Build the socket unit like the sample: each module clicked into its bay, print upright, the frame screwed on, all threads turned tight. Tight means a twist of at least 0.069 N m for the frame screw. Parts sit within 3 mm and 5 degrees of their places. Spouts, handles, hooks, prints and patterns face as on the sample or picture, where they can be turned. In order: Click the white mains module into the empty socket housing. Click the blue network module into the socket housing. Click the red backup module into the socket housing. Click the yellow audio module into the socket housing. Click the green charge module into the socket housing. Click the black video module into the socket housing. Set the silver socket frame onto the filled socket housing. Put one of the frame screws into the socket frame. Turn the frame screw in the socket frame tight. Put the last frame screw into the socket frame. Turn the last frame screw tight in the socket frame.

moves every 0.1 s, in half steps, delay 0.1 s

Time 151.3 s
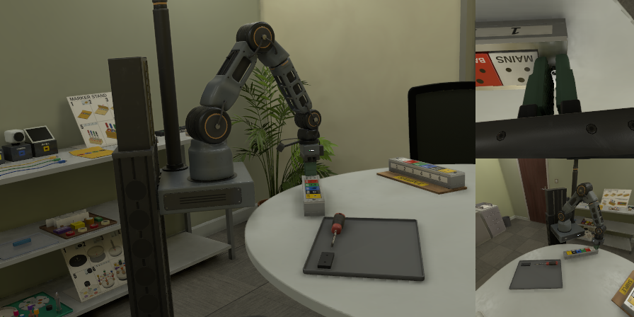C511 R556604688500600499518500598007e515483665

R500500500502622500500
R500500500502622500500
R500500500502622500500
R500500500502622500500
R500500500502622501500
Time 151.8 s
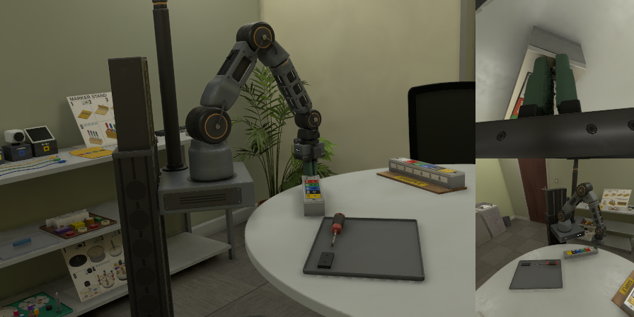C511 R556604688500600500596500527007e515483665

R500500500502622501500
R500500500500620500500
R500500500500612500500
R500500500502572500500
R500500500500528500500
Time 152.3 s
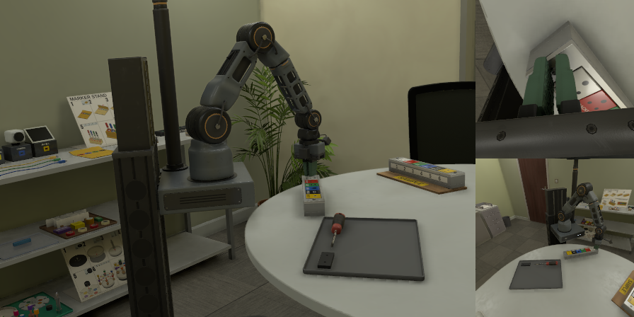C511 R556604688500600500576500435007e515483665

hold
hold
R500500500500498500509
hold
hold
hold
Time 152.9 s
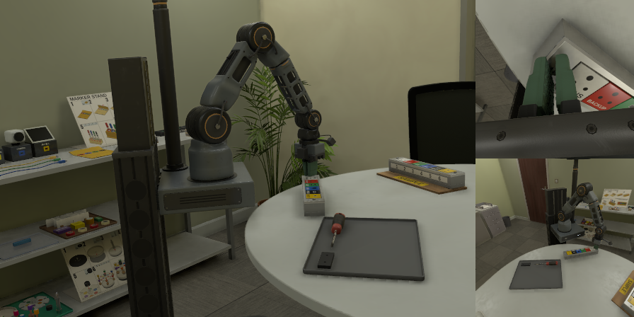C511 R556604688500600499567500426012e515483665

R500500500500492500500
R500500500500450500500
R500500500500406500500
R500500500500384500500
R500498500500380500500
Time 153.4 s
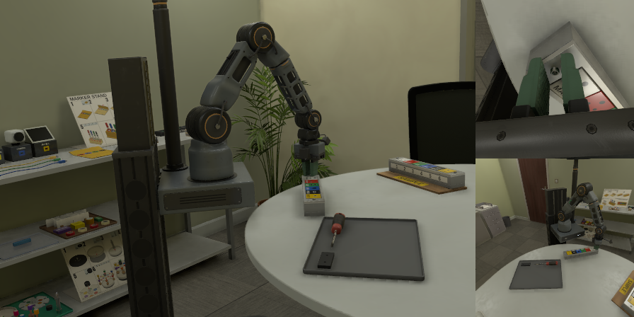C511 R556604688500600500589500454016e515483665

R500498500500378498500
R500500498500378498500
R500500500498378500500
R502500500498378500500
R500500500500378500500
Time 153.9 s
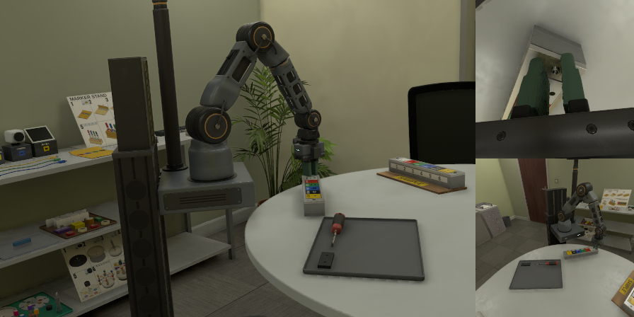C511 R556604688500600500580500559016e515483665

R500500500500380500500
R500500500500380498500
R500500500498378499500
R500500500498378500500
R500500500498378500500
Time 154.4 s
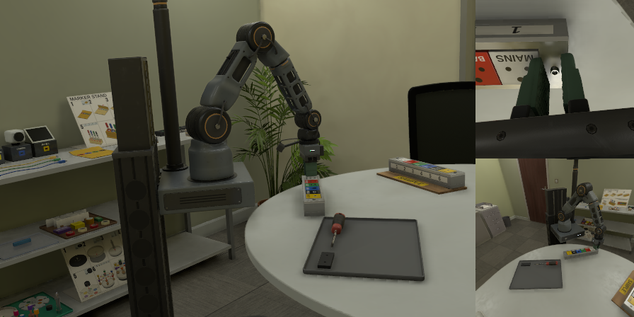C511 R556604688500600500471500596016e515483665

R500500500500378500500
R500500500500378500500
R500500500500378498500
R500500500498378499500
R500500500498380499500
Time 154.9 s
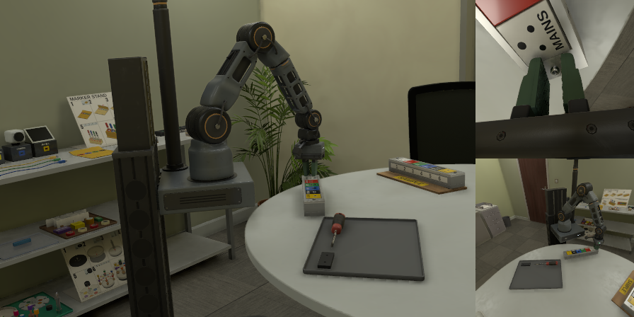C511 R556604688500600500403500526016e515483665

R500500500500380500500
R500500498500378500500
R500500498498378500500
R500500500498378499500
R500500502500378500500
